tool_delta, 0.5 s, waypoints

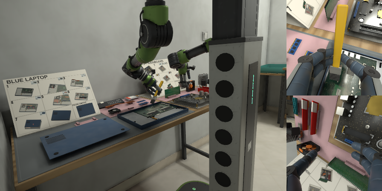R 284 230 1242, 33 86 39, -44 50 -74, 74, tips 0 -46 145, 12 45 147, -12 45 147. L 54 255 1089, 34 75 57, 77 12 -62, 10, tips 0 20 144, 12 -7 146, -12 -7 146. Base. Camera 343, -2 24 97, 100 9 0

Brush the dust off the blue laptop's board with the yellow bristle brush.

R501500499500500500501t500499500i500500500m500500500 L447507489500500500490t500472486i500522488m500521488 B500500500
